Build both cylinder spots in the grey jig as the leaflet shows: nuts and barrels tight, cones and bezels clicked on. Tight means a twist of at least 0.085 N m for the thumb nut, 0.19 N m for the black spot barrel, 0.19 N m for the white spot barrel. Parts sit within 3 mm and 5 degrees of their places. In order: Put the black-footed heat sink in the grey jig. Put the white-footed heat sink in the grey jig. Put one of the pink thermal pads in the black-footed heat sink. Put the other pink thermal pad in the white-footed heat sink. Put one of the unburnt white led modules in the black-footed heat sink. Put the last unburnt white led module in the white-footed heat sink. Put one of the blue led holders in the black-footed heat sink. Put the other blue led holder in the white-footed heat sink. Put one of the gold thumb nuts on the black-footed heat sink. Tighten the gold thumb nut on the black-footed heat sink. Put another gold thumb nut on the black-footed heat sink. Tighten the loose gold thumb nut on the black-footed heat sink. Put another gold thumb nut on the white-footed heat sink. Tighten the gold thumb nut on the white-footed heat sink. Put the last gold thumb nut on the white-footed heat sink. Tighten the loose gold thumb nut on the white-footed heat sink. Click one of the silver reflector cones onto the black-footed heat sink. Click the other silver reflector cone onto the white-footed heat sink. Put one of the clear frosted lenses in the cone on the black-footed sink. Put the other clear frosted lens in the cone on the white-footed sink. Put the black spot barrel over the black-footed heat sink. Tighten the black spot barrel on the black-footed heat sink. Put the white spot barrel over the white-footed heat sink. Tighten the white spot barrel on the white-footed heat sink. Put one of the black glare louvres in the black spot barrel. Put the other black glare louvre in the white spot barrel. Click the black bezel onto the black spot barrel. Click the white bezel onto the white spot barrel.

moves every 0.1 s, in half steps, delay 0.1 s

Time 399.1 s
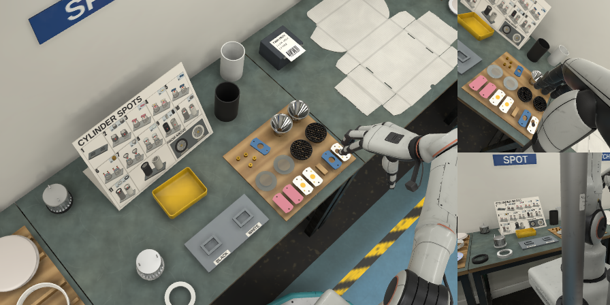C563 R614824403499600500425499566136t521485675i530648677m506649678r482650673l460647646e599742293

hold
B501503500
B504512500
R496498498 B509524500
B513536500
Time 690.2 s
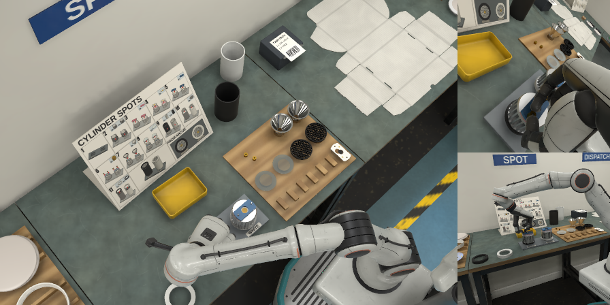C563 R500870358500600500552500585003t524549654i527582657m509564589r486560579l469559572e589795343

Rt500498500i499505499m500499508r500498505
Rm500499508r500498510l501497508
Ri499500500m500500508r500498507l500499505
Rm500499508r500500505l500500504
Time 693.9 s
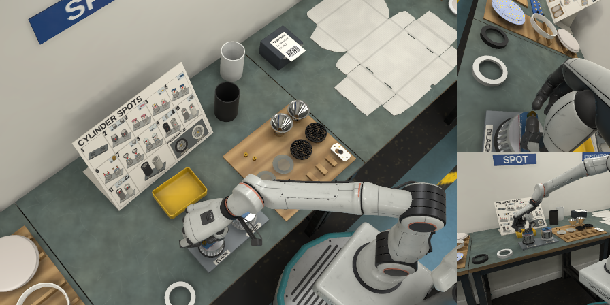C563 R499870359499600500403499475002t524549654i526584657m509561605r486557594l470555585e628779354

Rt500503500i500495500
Rt500498500i500495500
Rt500499500i500499499
Rt501503498i501496497m500500499r500500498l500500498
Rt501507497i501493496m500500495r500500496l501500496
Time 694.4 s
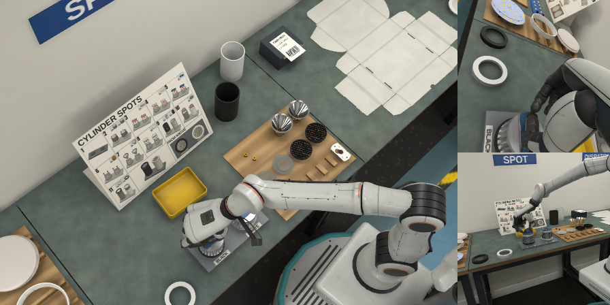C563 R498870359499600500403499475000t524550654i526580657m509561605r486557594l470555585e628779354

Rt501508497i501492496r500500496
Rm500500495r500500496l501501496
R504498502500504500500t501508497i502492496m500500496r500500496l501501496
R504498500500518500500m500500496r500501496
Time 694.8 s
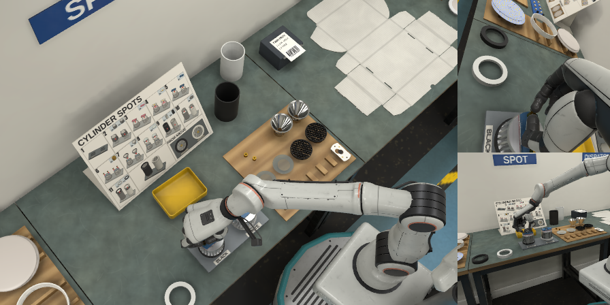C563 R498870359499600500403499475000t524552654i526579656m509562599r486557589l470556579e628779354

R506500501500534500500m500500496r500501496l500501497
R506500501500542500500i501491496m500500496r500501496l500501497
R504500500500544500500m500500496r500501496l500501497
R504500500500544500500m500501496r499501497l500501497
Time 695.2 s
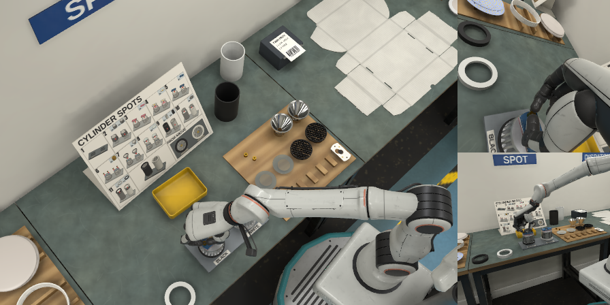C563 R499870359500600499400500501000t524552654i526579656m509562593r486557583l470557575e631778353

R504500500502542501500
R503500499502542501500m500502498r499502498l500501498
R503500499503544499500
R503500499501550498500
